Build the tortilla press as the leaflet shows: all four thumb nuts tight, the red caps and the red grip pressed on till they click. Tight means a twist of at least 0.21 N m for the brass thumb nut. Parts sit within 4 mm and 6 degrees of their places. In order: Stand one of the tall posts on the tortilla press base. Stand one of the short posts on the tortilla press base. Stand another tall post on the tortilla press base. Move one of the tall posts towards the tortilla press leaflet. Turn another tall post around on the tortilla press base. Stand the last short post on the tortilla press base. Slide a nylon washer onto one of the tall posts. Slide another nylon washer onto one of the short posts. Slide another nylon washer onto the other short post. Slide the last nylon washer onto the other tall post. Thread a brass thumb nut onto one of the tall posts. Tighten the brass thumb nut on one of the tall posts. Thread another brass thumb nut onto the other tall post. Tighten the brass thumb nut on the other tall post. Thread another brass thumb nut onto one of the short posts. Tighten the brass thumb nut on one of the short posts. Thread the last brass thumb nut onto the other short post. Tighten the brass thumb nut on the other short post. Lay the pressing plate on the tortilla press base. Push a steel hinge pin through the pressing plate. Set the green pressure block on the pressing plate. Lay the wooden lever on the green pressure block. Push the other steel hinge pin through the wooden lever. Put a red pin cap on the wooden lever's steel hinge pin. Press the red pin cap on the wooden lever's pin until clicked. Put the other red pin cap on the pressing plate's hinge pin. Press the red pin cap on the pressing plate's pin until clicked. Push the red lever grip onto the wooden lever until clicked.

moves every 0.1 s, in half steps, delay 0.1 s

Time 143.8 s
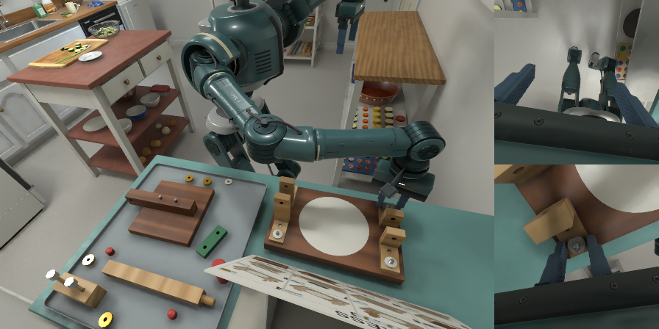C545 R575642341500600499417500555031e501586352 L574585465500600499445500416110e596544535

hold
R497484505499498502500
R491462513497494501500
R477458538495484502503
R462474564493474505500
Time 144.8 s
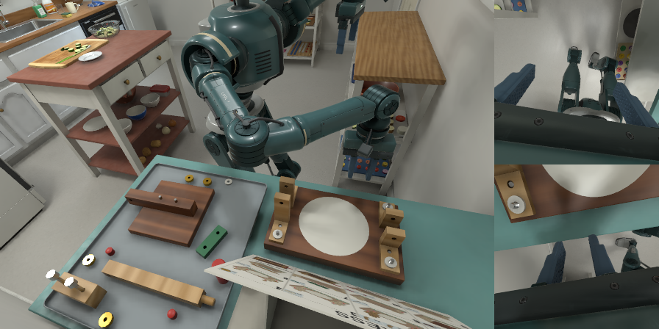C545 R560635367497599486402500521037e491583347 L574585465500600499445500416110e596544535

R452506579489466504500
R462504568492472503500
R473504549495480502500
R484504528496488503500
R493502510499496502500
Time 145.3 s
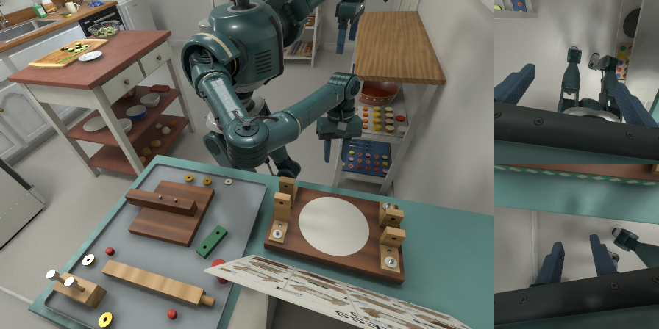C545 R550636382500598478400499498037e492584347 L574585465500600499445500416110e596544535

hold
hold
hold
B494498494
B481495481
R497498501 B466491466
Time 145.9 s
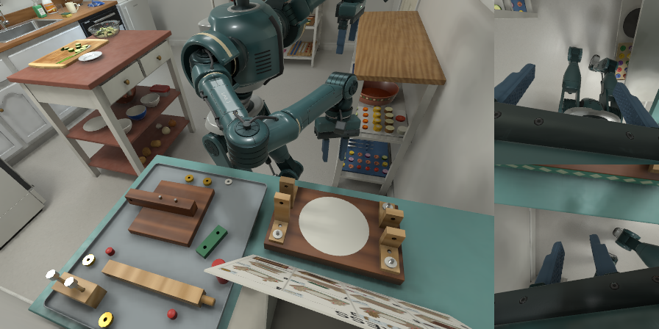C545 R548636382499598478400499500037e485584348 L573585464500600499444500417110e594544534

B456489456
B454488454
B460490459
B472493472
B487497487
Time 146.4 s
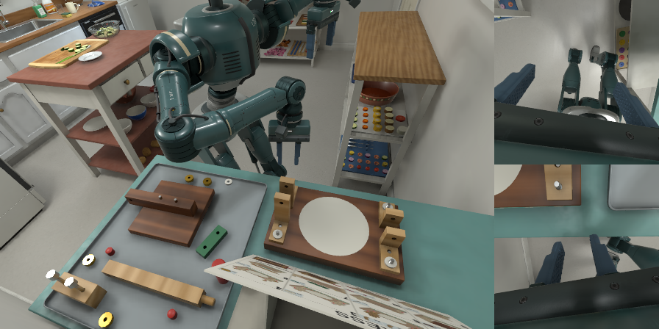C545 R511636382496598478401499515037e446584358 L547585460501600499432500427110e581544525

B491496489
B481490476
B466483461
B457480453
B458480454
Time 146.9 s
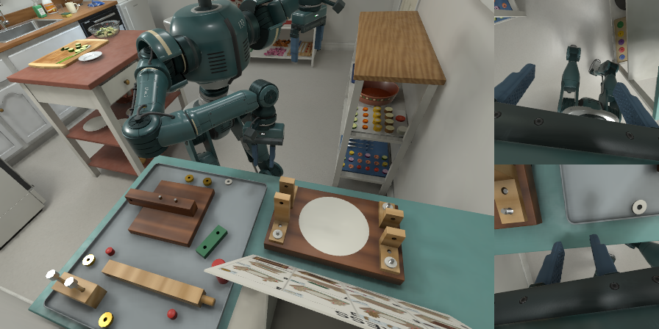C545 R489636382494598479403499525037e418584365 L533585456500600499425500434110e570544517

B468485464
B483492480
hold
hold
hold
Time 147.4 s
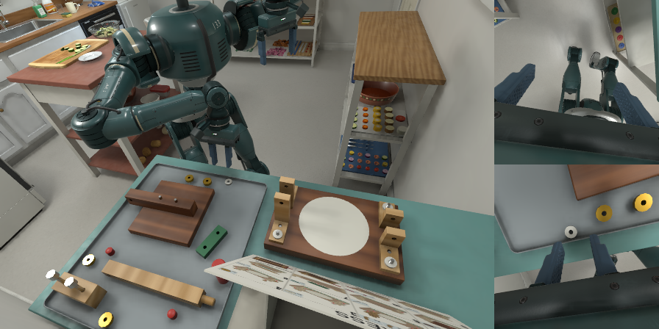C545 R467636384492598480406499533037e400584372 L518585454500600499420500441110e563544512

hold
hold
hold
R500498500
R500486500
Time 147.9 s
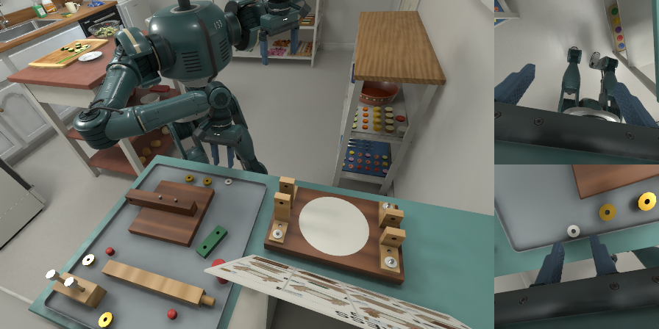C545 R468636384492598480406499533037e401584372 L518585454500600499420500441110e563544512

R502480501
R504510502502500501500
R504548502
R501554498502498501500
R500538496
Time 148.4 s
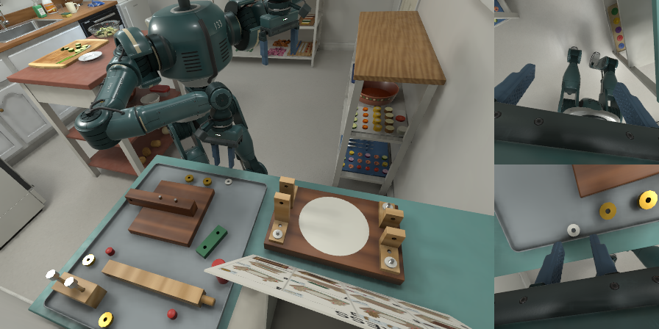C545 R468641384491598481405498533037e401586372 L518585454500600499420500441110e563544512

R499518497
hold
hold
R504510493500502500500
R506524487
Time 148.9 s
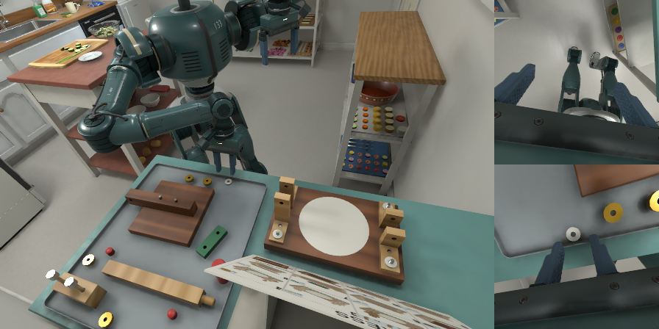C545 R468644384492598481405498532037e401588372 L518585454500600499420500441110e563544512

R502538487
R499542488498500499500
R498534490
R500520496
hold
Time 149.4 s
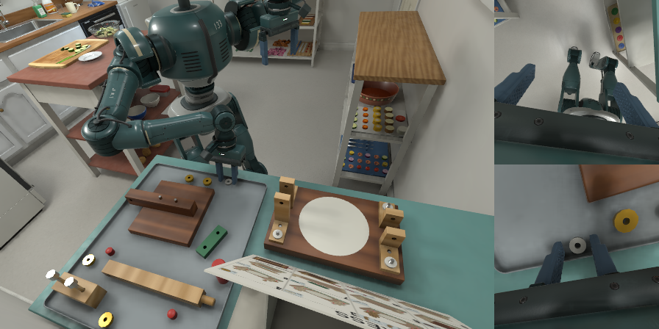C545 R468653381492598480406499533037e401591373 L518585454500600499420500441110e563544512

hold
R500500500500500500463
hold
hold
hold
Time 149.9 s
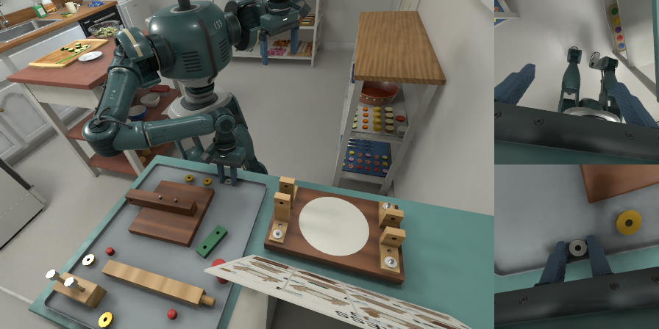C545 R468653381492598480406499533023e401591373 L518585454500600499420500441110e563544512

hold
hold
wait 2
R511478496
R528456489
R554450476
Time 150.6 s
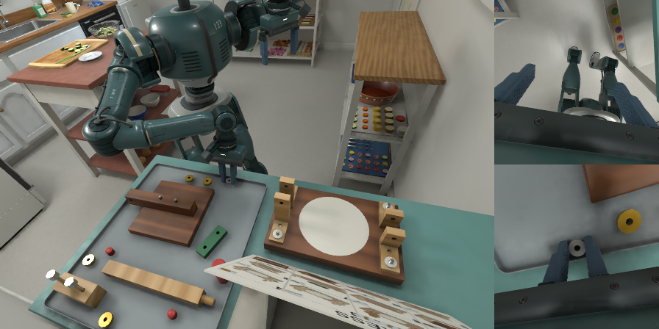C545 R471649380492598480406499533023e403589373 L518585454500600499420500441110e563544512

R577454466
R588462461
R592466458
R592468458
R594468459
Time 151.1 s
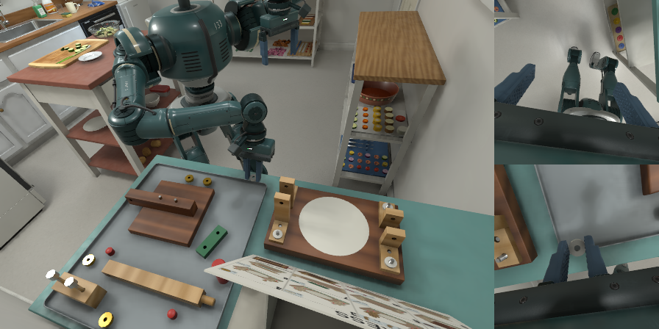C545 R494638369491598481406497533023e425584376 L518585454500600499420500441110e563544512

R595470457
R589476459
R569492469
R543506481496498498500
R519510489
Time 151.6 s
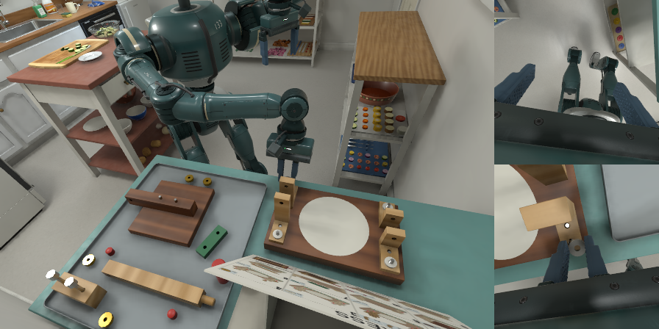C545 R515634361491598481406498533023e446580387 L518585454500600499420500441110e563544512

R504506496
hold
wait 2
R501500498
hold
R503500499
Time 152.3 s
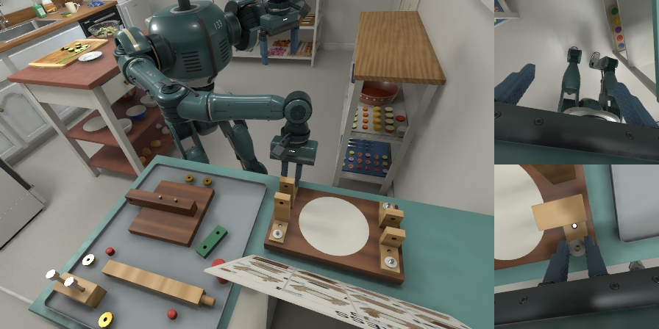C545 R515635360491598480406498533023e447580388 L518585454500600499420500441110e563544512

hold
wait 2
R500502500
R499508502
R497512501
R497512501
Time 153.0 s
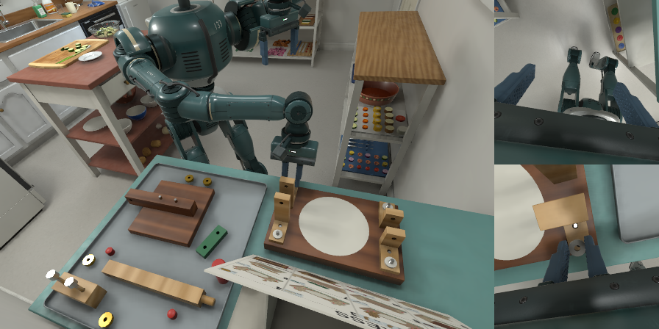C545 R515636361491598480405498533023e447581388 L518585454500600499420500441110e563544512

R499510502503500499500
R500510500
R498512499
R500512500
R500512500
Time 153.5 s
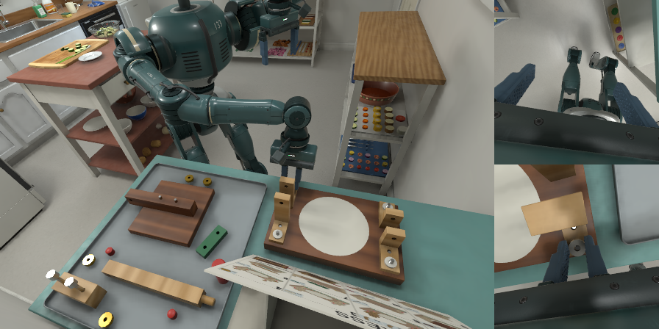C545 R515639361492598481405498533023e447582388 L518585454500600499420500441110e563544512

R500512500
R500512500
R500510500
R502510501
R500512500
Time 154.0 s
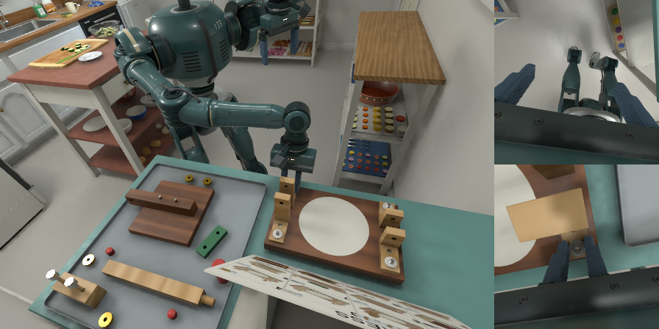C545 R515642360492598481405498533023e447583388 L518585454500600499420500441110e563544512

R500500500
hold
hold
hold
hold
